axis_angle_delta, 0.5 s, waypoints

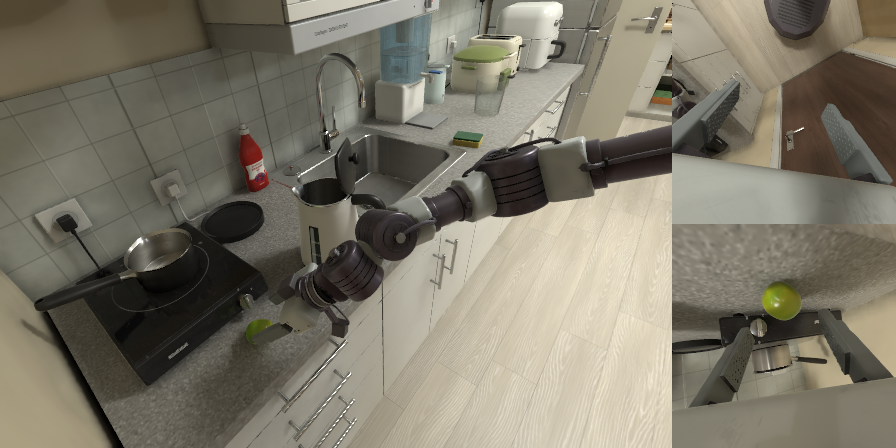R 774 -349 975, 73 -20 -65, 26 97 -1, 80. L 307 -38 1401, 0 0 -100, 0 100 0, 104. Camera 625 64 1495, 0 -79 -61, -99 7 -9

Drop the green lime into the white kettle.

right position: 3.1 -0.7 -4.7; rotation: -0.71 -0.68 0.16 0.1
left position: 0.1 0.0 0.0
